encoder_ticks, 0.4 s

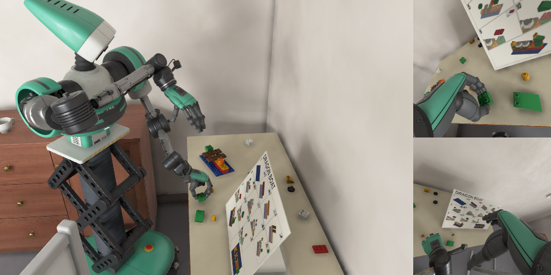R joints 112 21 -85 111 -108 94 -92, 429 40 1136, 0 -1 -100, 100 0 0, 96, tips 15 -12 123, 21 106 124, 4 106 125, -13 107 122, -28 104 102. L joints 17 15 -45 100 -18 -103 93, 423 120 759, 0 0 -100, -59 -81 0, 26, tips 15 -27 124, 24 -68 125, 6 -68 125, -10 -40 64, -21 -39 58. Torso joints 291. Base. Camera 1018 -863 1700, -43 75 -50, 87 49 -2
3318,2292,1078,3311,819,3122,1000,96,15,-12,123,21,106,124,4,106,125,-13,107,122,-28,104,102,2241,2220,1536,3189,1845,881,3109,26,15,-27,124,24,-68,125,6,-68,125,-10,-40,64,-21,-39,58,291,0,0,2048

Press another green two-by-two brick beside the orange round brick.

3318,2292,1078,3311,818,3121,1000,96,15,-12,123,21,106,124,4,106,125,-13,107,122,-28,104,102,2192,2359,1627,3311,1928,896,3060,10,19,-66,106,21,-45,118,5,-46,116,-10,-40,59,-20,-39,54,291,0,0,2048
